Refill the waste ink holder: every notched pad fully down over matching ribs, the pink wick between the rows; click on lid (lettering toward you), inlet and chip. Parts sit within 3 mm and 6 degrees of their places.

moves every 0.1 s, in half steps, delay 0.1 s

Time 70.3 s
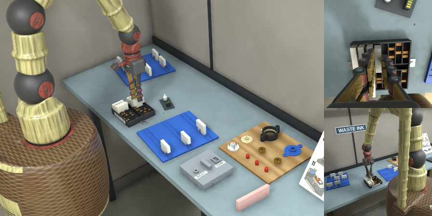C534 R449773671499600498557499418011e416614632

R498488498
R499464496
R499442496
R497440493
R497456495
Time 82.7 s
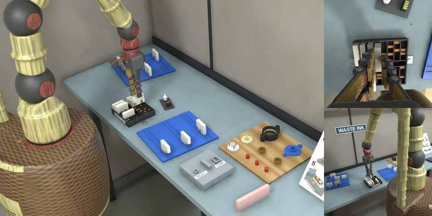C534 R449768671500600499557499418011e412611628

R500514498
R500512498
R499512496
R499512496
R499512496
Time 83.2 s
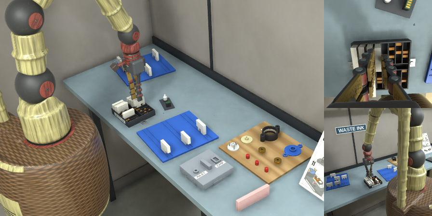C534 R449773671500600499557499418011e414614630

R499510496
hold
hold
R501500496500500500533
R501496496
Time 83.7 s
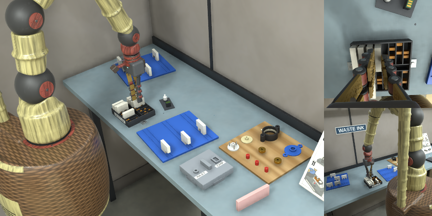C534 R449774671500600500557500418011e415614631

R499494496
R499492496
hold
R500492498
R500492498
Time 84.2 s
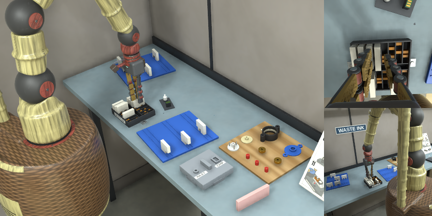C534 R449774671500600500557500418024e414614630

R500492498
R500490498
R501486496500498500500
R502474488500492500500
R508466473500482500500
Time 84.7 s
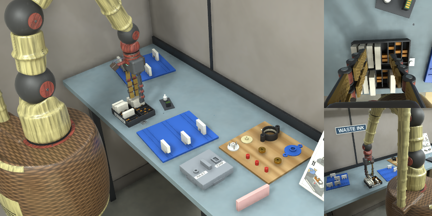C534 R449772671500600499558500418044e414613629

R520464441500464500500
R532472411500448500500
R541484388500438500500
R545492381498436500500
R545498379498434498500
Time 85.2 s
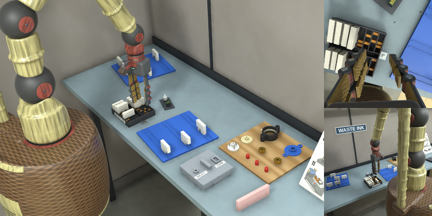C534 R456765652499600501584501446044e413608617

R545498379498434498500
R544498376498434498500
R544498376496436497500
R543500378496436497500
R543502380496434499500
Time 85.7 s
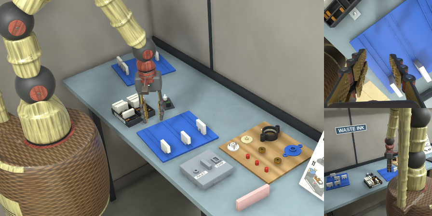C534 R467765622500600501600500500044e416606603

R540504386496436499500
R535508399496440499500
R523516429496456499500
R512522460498474500500
R503516484498488498500
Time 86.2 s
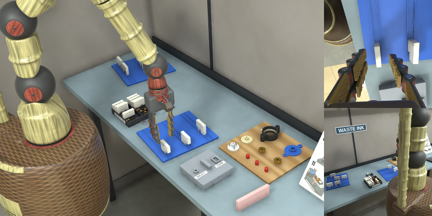C534 R475768599499600501589500546044e423608593

hold
hold
R498496500
hold
hold
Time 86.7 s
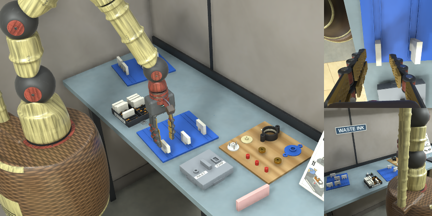C534 R476770598500600501587500549044e425609592

hold
R497498504
hold
hold
hold
R496508501500500500463
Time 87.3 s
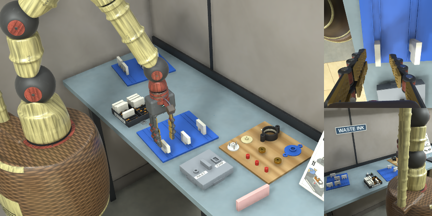C534 R476770598500600500587500549044e425609593

R493518503
R493524503
R496518501
R496510499
hold
